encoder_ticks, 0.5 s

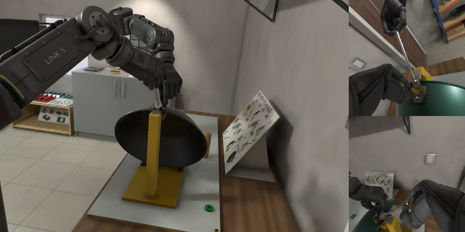R joints 73 39 -55 116 62 -67 88, 524 -15 403, 0 72 -70, 100 -1 -1, 0, tips 14 30 90, 15 46 92, 5 37 56, -8 35 50, -18 34 45. L joints 115 44 -115 102 111 -43 -7, 535 100 317, 0 -1 -100, -53 85 -1, 0, tips 12 -31 104, 14 -49 105, 6 -38 53, -8 -35 47, -18 -35 43. Torso joints 786. Base. Camera 661 -631 538, -12 94 -33, 99 15 8
2875,2496,1426,3370,2755,1282,3051,0,14,30,90,15,46,92,5,37,56,-8,35,50,-18,34,45,3356,2543,745,3204,3309,1561,1965,0,12,-31,104,14,-49,105,6,-38,53,-8,-35,47,-18,-35,43,786,0,0,2048

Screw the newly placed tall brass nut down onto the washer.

2876,2496,1427,3370,2756,1282,3051,0,15,33,89,16,44,91,5,37,56,-8,35,50,-17,34,45,3470,2496,627,3298,3042,1584,2520,4,12,-29,104,13,-51,105,6,-38,53,-8,-34,47,-18,-35,44,785,0,0,2048
